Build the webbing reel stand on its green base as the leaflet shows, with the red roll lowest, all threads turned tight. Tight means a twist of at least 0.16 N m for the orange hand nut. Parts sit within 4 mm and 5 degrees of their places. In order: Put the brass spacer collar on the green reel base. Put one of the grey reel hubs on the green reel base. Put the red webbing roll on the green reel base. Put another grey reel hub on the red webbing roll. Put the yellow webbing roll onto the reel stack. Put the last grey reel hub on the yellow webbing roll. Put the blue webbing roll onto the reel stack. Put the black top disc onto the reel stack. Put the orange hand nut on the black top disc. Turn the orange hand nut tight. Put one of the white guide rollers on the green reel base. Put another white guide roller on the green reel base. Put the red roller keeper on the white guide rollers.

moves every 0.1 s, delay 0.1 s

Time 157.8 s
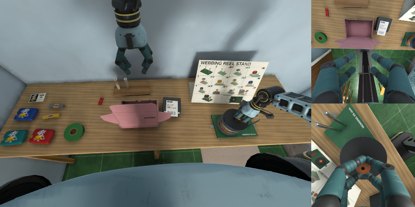C560 R618663321502600500437501423000t522499629i519509632m481507628r481492631e623563258 L484578329501599488600500505036t518526631i519474631m481474631r481526631e431504283

R499497498501527501500
R499497498501528501500
R499497498501528501500
R499497498501528500500
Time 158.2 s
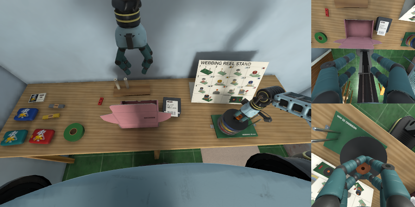C560 R618663321501600500416501446000t522499629i519509632m481507628r481492631e623563258 L484578329501599488600500505036t518526631i519474631m481474631r481526631e431504283

R499497498501527500500
R499497498501527500500
R499497498501527500500
R499497498501527500500
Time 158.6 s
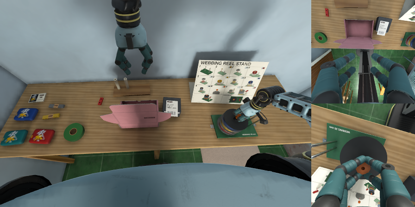C560 R618663321501600500403501475000t522499629i519509632m481507628r481492631e623563258 L484578329501599488600500505036t518526631i519474631m481474631r481526631e430504283

R499497498501527500500
R499497498501528500500
R499497498501528500500
R499497498501528500500
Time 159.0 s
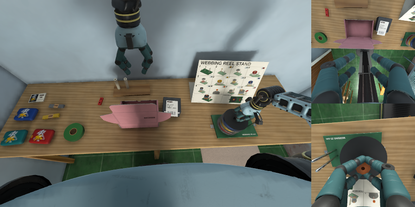C560 R618663321501600500400501506000t522499629i519509632m481507628r481492631e623563258 L484578329500599488600500505036t518526631i519474631m481474631r481526631e430504283

R499497498501527500500
R499497498501527500500
R499497498501527500500
R499497498501527499500
